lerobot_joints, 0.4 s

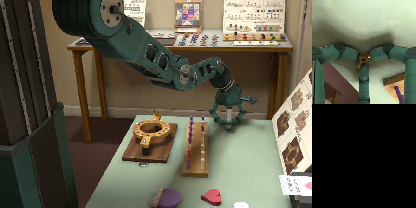R joints -67 47 37 -27 -52 -135, 341 528 -2, 0 0 -100, -84 -55 0, 25, tips 0 -21 136, 18 11 136, -18 10 136. Torso joints 665. Base. Camera 336 -643 595, -19 90 -40, 98 19 -5
{"j1.pos": -67.5, "j2.pos": 47.1, "j3.pos": 36.5, "j4.pos": -26.9, "j5.pos": -52.3, "j6.pos": -135.3, "grip.pos": 17, "thumb_x.pos": 0.0, "thumb_y.pos": -20.9, "thumb_z.pos": 136.3, "index_x.pos": 18.3, "index_y.pos": 10.5, "index_z.pos": 136.5, "middle_x.pos": -18.1, "middle_y.pos": 10.5, "middle_z.pos": 136.4, "t1.pos": 664.9, "forward.pos": 0.0, "left.pos": 0.0, "turn_left.pos": 0.0}

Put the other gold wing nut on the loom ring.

{"j1.pos": -67.4, "j2.pos": 47.1, "j3.pos": 36.2, "j4.pos": -27.0, "j5.pos": -52.1, "j6.pos": -135.1, "grip.pos": 11, "thumb_x.pos": 0.0, "thumb_y.pos": -15.9, "thumb_z.pos": 136.3, "index_x.pos": 14.2, "index_y.pos": 7.5, "index_z.pos": 136.4, "middle_x.pos": -14.1, "middle_y.pos": 8.5, "middle_z.pos": 136.4, "t1.pos": 664.6, "forward.pos": 0.0, "left.pos": 0.0, "turn_left.pos": 0.0}
